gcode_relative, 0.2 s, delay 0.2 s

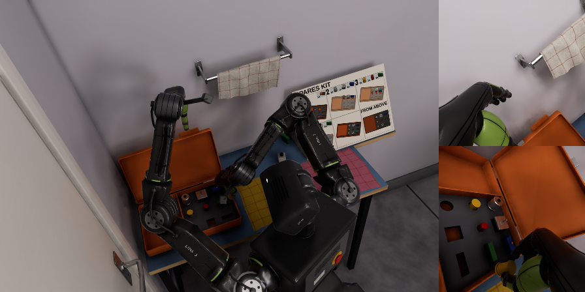R 374 -20 104, 3 -20 -98, 98 17 -1, 8, tips 15 31 124, 16 62 125, 7 46 63, -10 42 56, -22 42 51. L 481 16 470, 28 -20 -94, -77 54 -34, 96, tips 15 12 123, 21 -106 124, 4 -106 125, -13 -107 122, -28 -104 102. Base. Camera -311 444 1152, 60 -40 -69, -67 -73 -15

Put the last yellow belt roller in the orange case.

T1 G91 G1 X5.7 Y41.8 Z-1.8 A0.0 B0.0 C0.0 S0.0
T2 G91 G1 X0.0 Y0.4 Z0.0
